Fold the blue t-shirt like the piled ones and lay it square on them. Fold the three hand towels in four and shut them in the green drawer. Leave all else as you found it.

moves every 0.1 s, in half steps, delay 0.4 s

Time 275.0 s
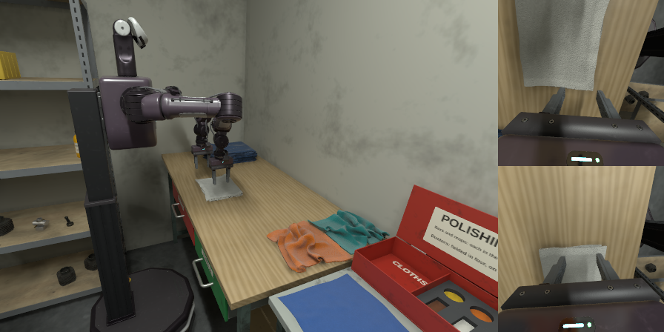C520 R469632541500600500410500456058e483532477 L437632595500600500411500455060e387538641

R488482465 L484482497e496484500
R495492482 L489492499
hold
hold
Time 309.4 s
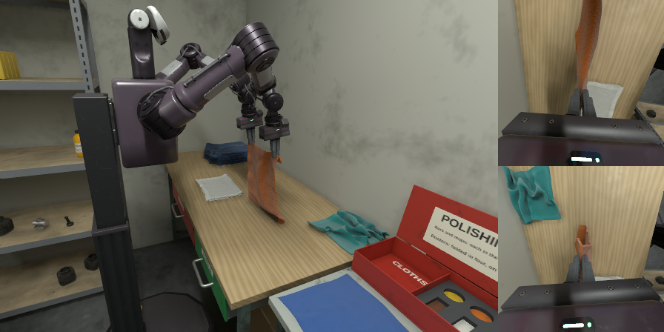C520 R529582492512599506411514456004e503488419 L505582539512599507411514456004e434487567

R463538484501500498500 L464538483
R464536483e507510499 L463538484499500497500e506512505
R466536483502498496500e506510501 L465536485
R466536483e508514502 L466536483501500498500
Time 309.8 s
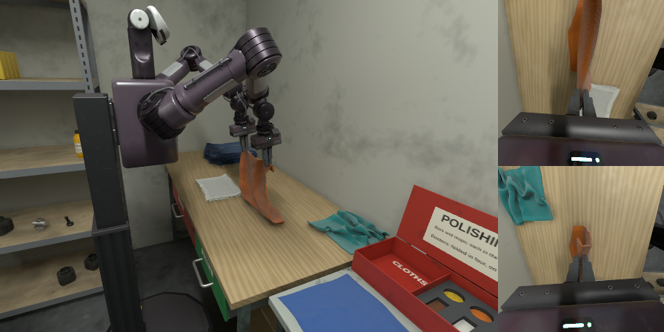C520 R521590488514599507411515456004e504491415 L498590535514599508412516456004e434489570

R468536484 L465536485
R469534485e515528501 L469534487501500498500
R469536487e521540499 L471534486
R469534487e521546499 L469536485
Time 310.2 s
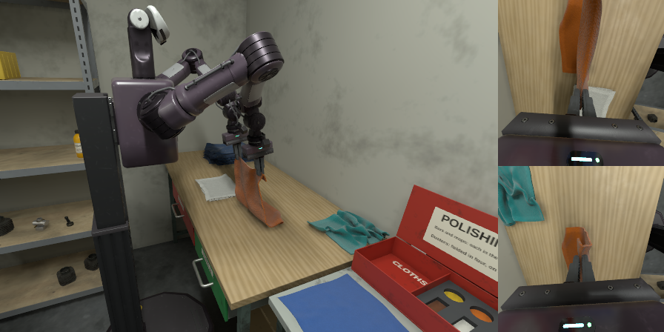C520 R514599485515599508412517456004e506494414 L491599531515599507412517456004e434492572

R471534486e520544496 L469534485
R471534486e515534501 L469534485
R471532486 L470532488
R470532488 L472532489
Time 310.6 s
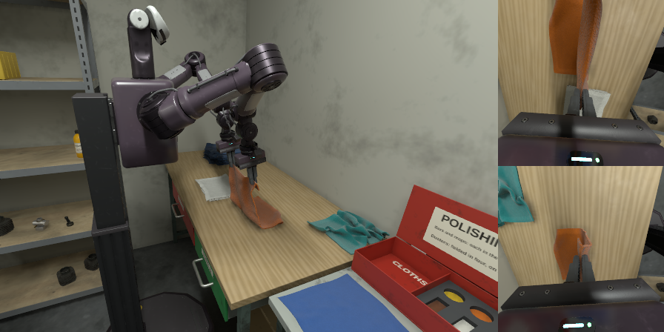C520 R507607481515599508412517456004e509499414 L484607528516598508412517456004e437495572

R474530490e511530505 L476530491
R478526491e512540499 L478526491
R482522491 L482520491
R486518493 L484518492
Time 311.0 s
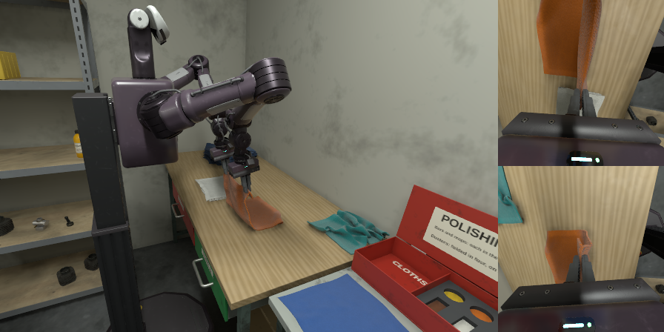C520 R502614478515599508412517456004e512507414 L478614525516598508412517456004e441499572

R489510495 L489512495
R492506498 L492506498
R496502500 L496502500
hold
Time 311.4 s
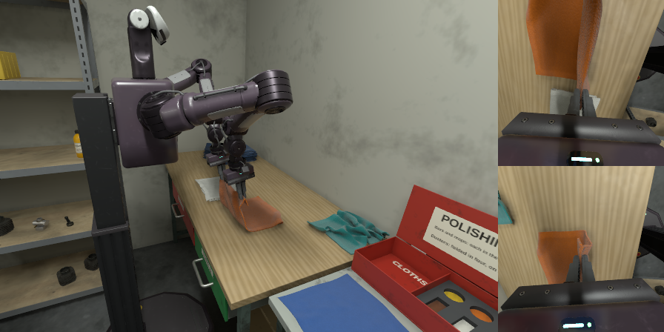C520 R498620476515599508412517456004e514513414 L474620523515598508412517456004e444503571

hold
hold
hold
hold
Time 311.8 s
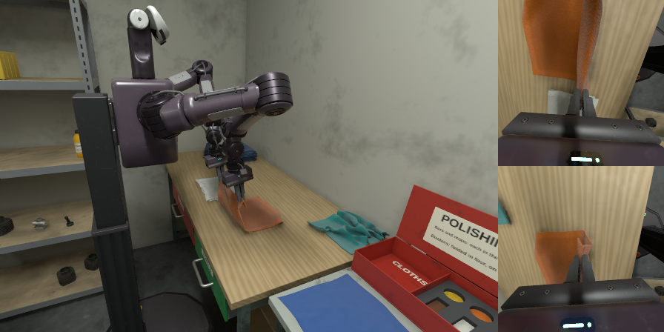C520 R496622476515599508412517456004e515515415 L473622523516598508412517456004e445504570

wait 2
R502496501 L500496500
R505490503 L504492502
R510484507 L510484507
R514478509 L515478510
R519472511 L521472512
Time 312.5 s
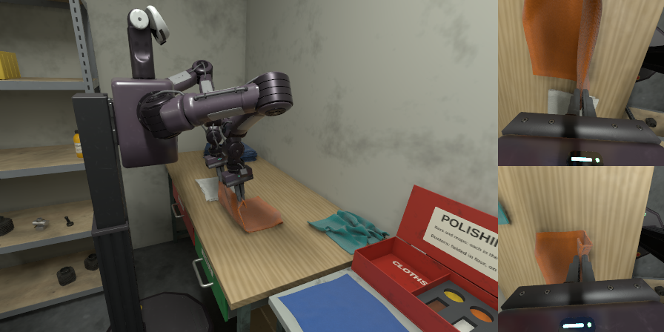C520 R497622476515599508412517456004e515515415 L473621523515598508412517456004e445504570

R526468515 L524468514e483478503
R530464517501502498500 L528464516e484476501
R532460516 L532460517
R533460518 L536460517
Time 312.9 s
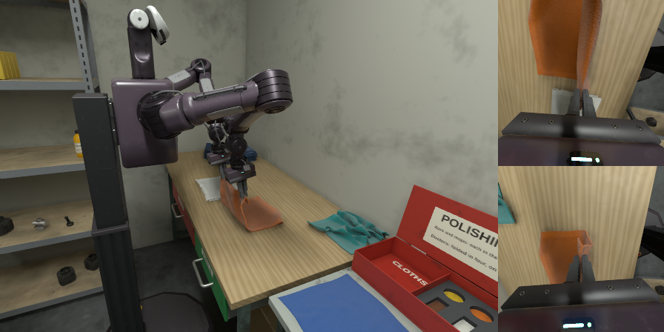C520 R500618477515599508412517456004e514513414 L476618524515598508412517456004e443503571

R535460519 L536462517
R538460518 L537460520
R537462520 L537460520
R537462520 L537462520
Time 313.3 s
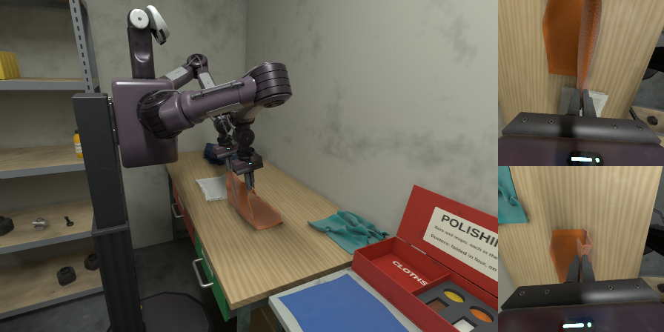C520 R507610481516598508412518457004e513509412 L483610528515598508412517456004e439498572

R540460519e495480515 L540462519e495486491
R543460521500500500500 L543460521500498500500e500486487
R544460524 L545458522e502490486
R546460524499500502500 L547460523499500502500e507492486
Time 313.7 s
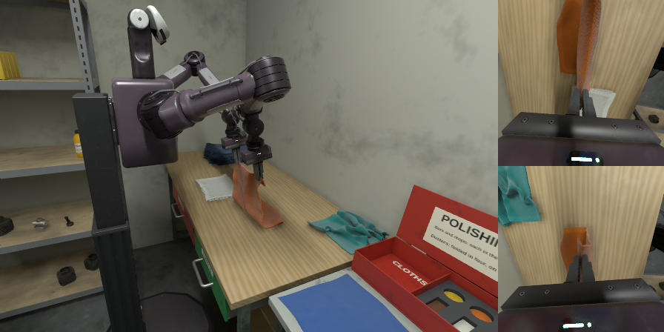C520 R515602486515598508412517457004e512506412 L492602532515598508412517456004e436495572

R547462523 L546460524
R545464522 L544462524
R541464520500500500500 L541464520500500500500
R534464517 L534466517
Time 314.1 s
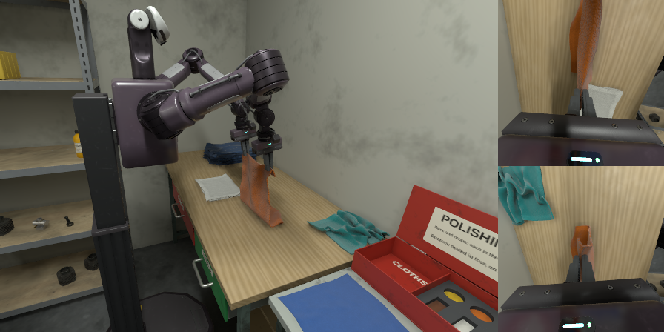C520 R525593491515599508411517457004e510502415 L502593537514599507412516456004e436492570

R527466513498500499500 L526470515500500500500
R521470512497500501500 L521474512499500502500
R517472510499500502500 L517474510
R516474508499500502500e493488523 L516476508499500502500
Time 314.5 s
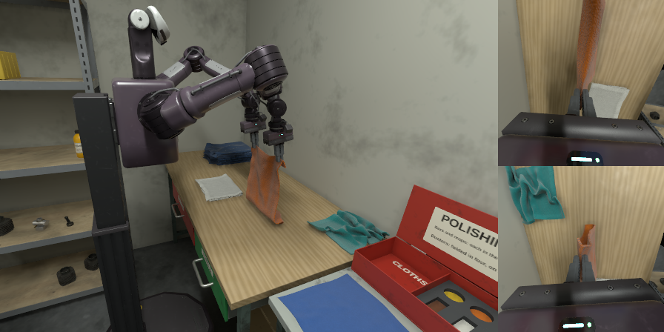C520 R535585495513599507411515456004e510499420 L512585542513599507411515456004e437490567

R513476506499500502500e490482526 L513478506499500502500
R509478504499500502500e488480525 L509480504499500502500
R503480504499500502500e490484522 L505484504499500502500
R499482502 L499486502
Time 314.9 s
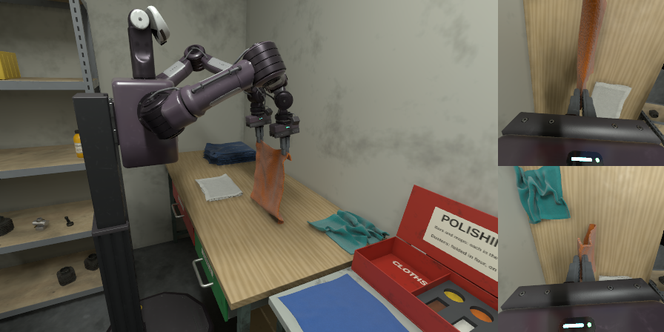C520 R540579498512599506411513456004e509497424 L517579545512599506411513456004e439489564

R496486498 L494488499
R491486496 L491488496
R487488494 L487488494
R484488492 L484490492
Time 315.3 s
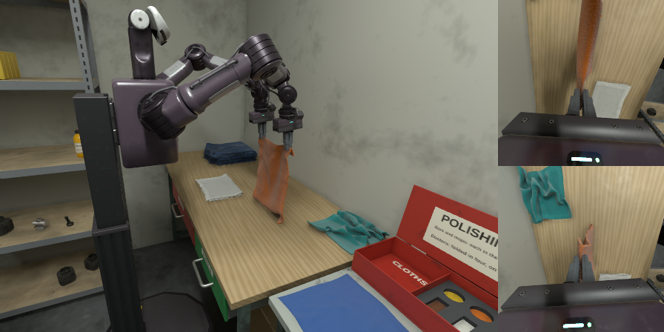C520 R543575499510599505411511456004e506493428 L519576546510599505411511456004e440488562

R482490491499500502500 L481492493
R479492492 L479494492499500502500e495492497
R478494491 L479494492
R478496490e495492493 L480496490
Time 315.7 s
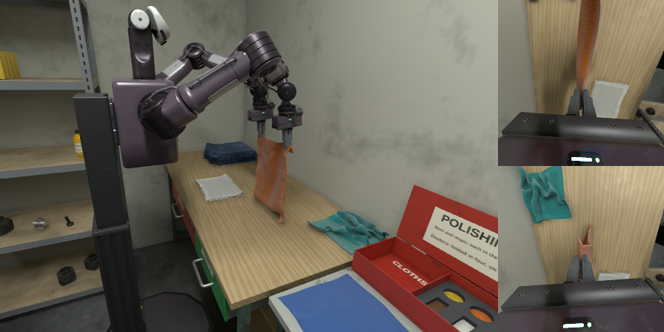C520 R541572498510599505411511456004e505492427 L518573545510599505411511456004e439487562

R482496491e493490497 L480496490
R486498493e494490499 L483498494
R489498495e495492502 L488498497
Re497496505
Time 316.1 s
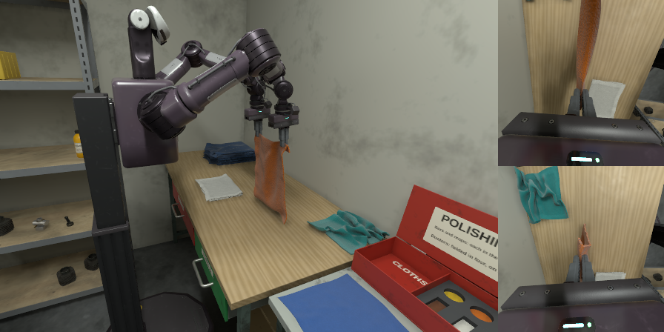C520 R537571497510599505411511456004e505491424 L514572543509599505411510456004e436485562

hold
hold
hold
hold
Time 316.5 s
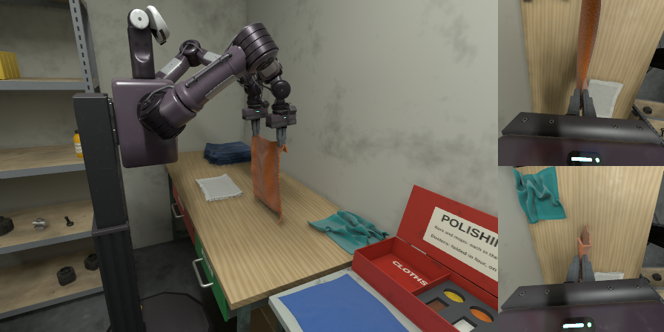C520 R535571495510599505411511456004e503488422 L511572542509599505411510456004e435484563

hold
R496498500
hold
hold
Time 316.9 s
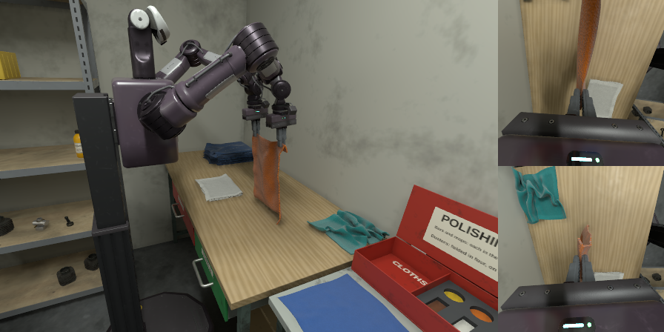C520 R535571495509599504411510456004e503488422 L512572542509599505411510456004e435484563

hold
hold
hold
hold
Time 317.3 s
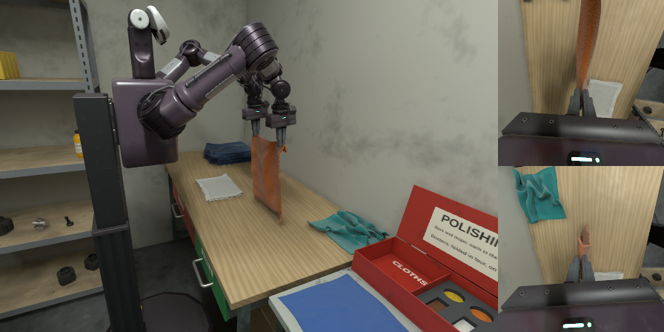C520 R535571495510599504411511456004e503488422 L511572542509599505411510456004e435484563

hold
hold
hold
hold
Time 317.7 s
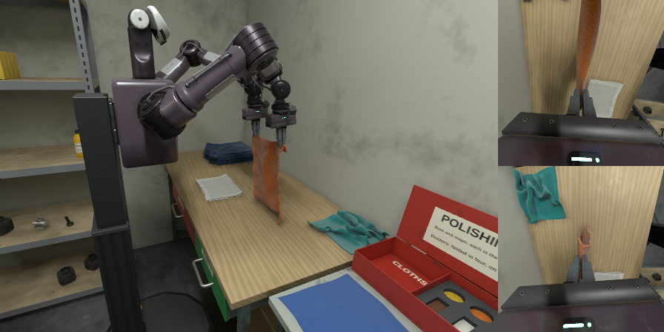C520 R535571495510599504411511456004e503488422 L511572542509599505411510456004e435484563

hold
hold
hold
hold
hold
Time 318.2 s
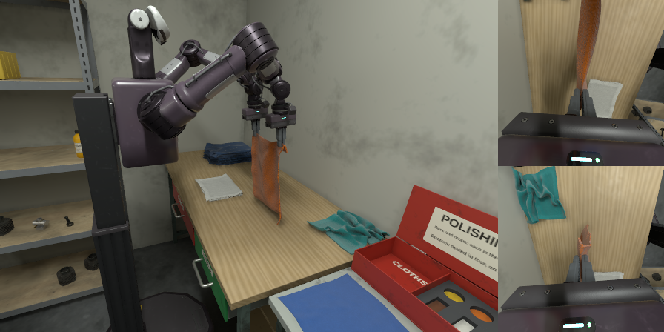C520 R535571495510599504411511456004e503488422 L511572542509599505411510456004e435484563

hold
hold
R496496498
R496494498 L496500498
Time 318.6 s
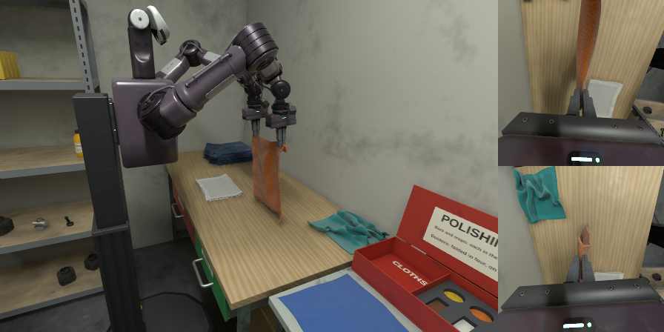C520 R535571495510599504411511456004e503488422 L511572542509599505411510456004e435484563

R495490497 L495500497
R494488499 L495500497
R492488498 L494500499500498500500
R492488498 L494500499
R495488497 L495500497
R495488497 L495500497
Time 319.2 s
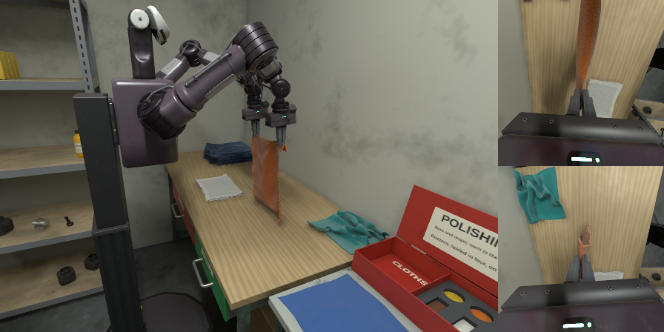C520 R535569495510599504411511456004e502487422 L511572542509599505411510456004e435484564

R495488497
R495492497500498500500
R496494500 L496500500
hold
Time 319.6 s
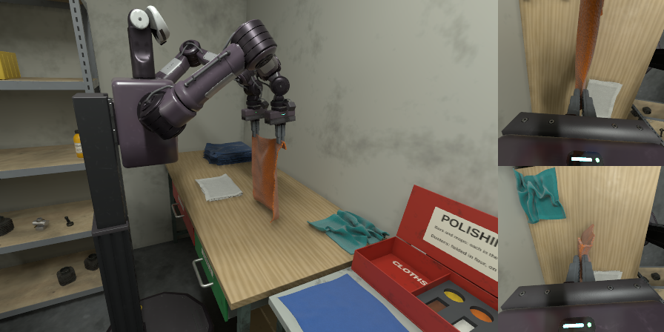C520 R534567495510599504411511456004e502486422 L511573542509599505411510455004e435484564

hold
L496498498
hold
hold
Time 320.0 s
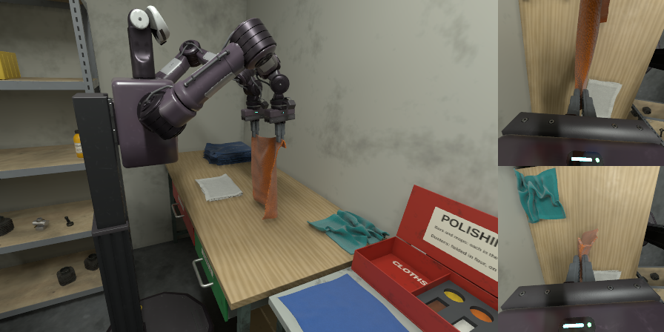C520 R533566495509599505411510455004e501486421 L510573541509599505411510455004e434484564

hold
hold
hold
hold
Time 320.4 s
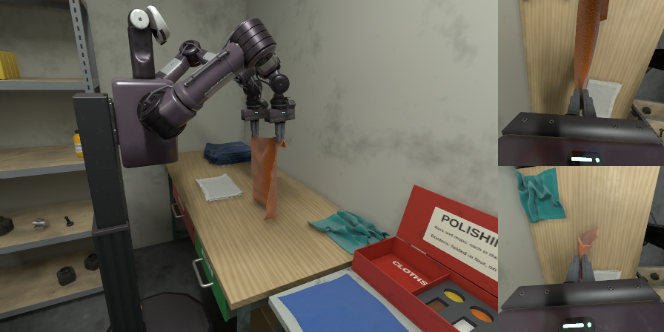C520 R533566495509599505411510455004e501486421 L510573541509599505411510455004e434484564

hold
hold
hold
hold
hold
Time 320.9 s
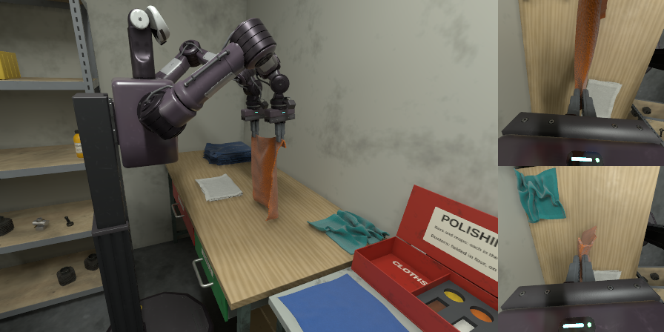C520 R533566495509599505411510455004e501486421 L510573541509599505411510455004e434484564

hold
hold
hold
hold
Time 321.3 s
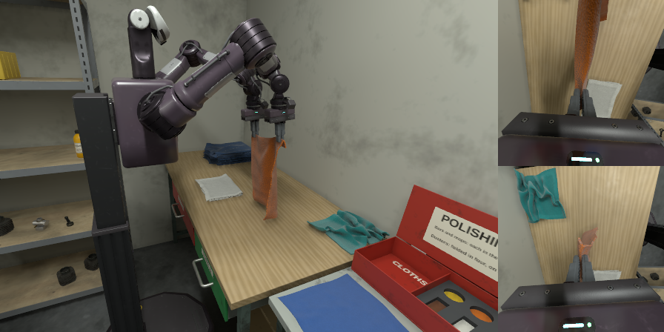C520 R533566495509599505411510455004e501486421 L510573541509599505411510455004e434484564

L497496501
R496496498 L496492500
R495490497499500502500 L494486499
R493486497 L493480497499500502500
R490484497499500502500e491490509 L491474496498500504500
R487484494498500504500e487486509 L487470496498500504500
R482482491497500505500e486484506 L481468493498500504500
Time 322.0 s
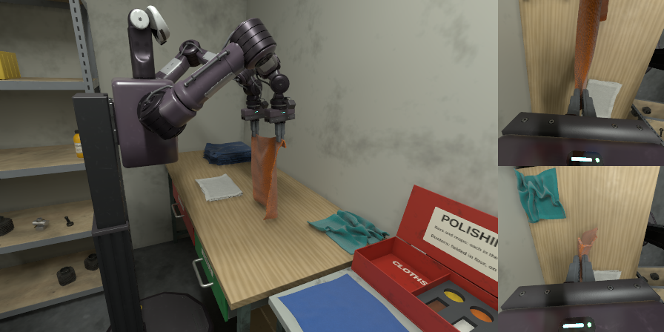C520 R533566495509599504411510455004e501486421 L510572541509599505411510455004e434484564

R478482490497500505500e488484503 L476470491496500505500
R475484488497500505500e491488500 L474472490497500505500
R471488486497502505500e493494497 L471478486497500507500
R464490483497500507500e487490494 L464482483497500507500
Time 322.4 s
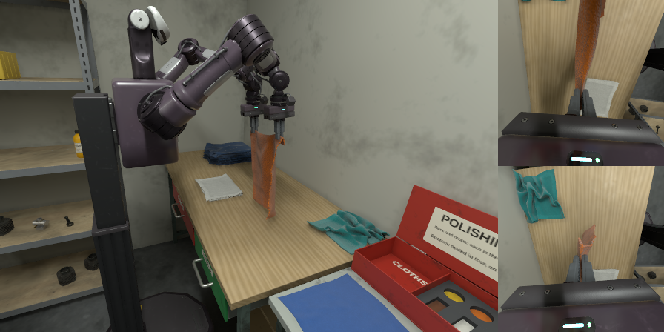C520 R532563494507600504411508455004e499483421 L509567541507600504411508456004e432482563

R457492479496500509500e482484491 L456484481497500507500
R447492477496500509500e485486486 L445486476497500507500
R440494473497500507500e491494478 L440488473496498509500
R439496470497500507500e494498475 L439490470496498509500e480492506
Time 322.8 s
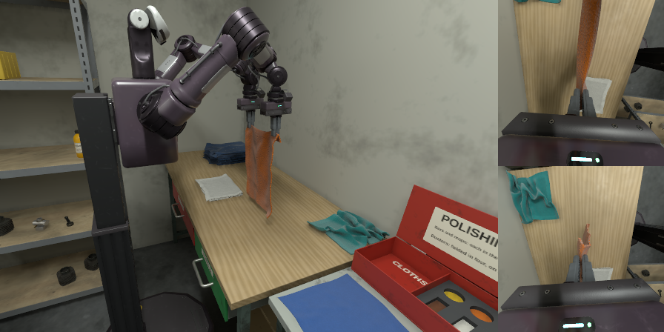C520 R527559491504600502410504456004e496481420 L504561538504600501410504456004e430479563

R441496471496500509500 L442492472496500509500e474484499
R444498473496500509500 L444496473497500507500e475488501
R450500476497500507500 L450500476497500507500e482496509
R451502478497500505500 L451502477
